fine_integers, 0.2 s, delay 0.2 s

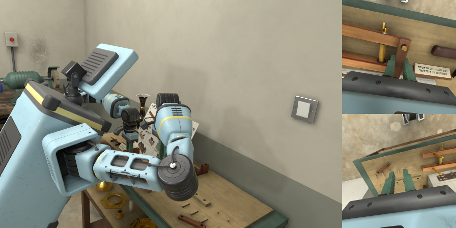R 362 -301 1037, 0 0 -100, 2 100 0, 22. L 451 122 852, 0 -1 -100, 6 100 -1, 19. Base. Camera -177 -1003 1487, 59 75 -30, 79 -60 7
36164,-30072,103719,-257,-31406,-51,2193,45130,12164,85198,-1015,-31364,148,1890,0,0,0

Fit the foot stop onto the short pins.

36184,-30068,103708,-258,-31407,-52,2193,45132,12171,85226,-1010,-31364,146,3190,0,-2,0
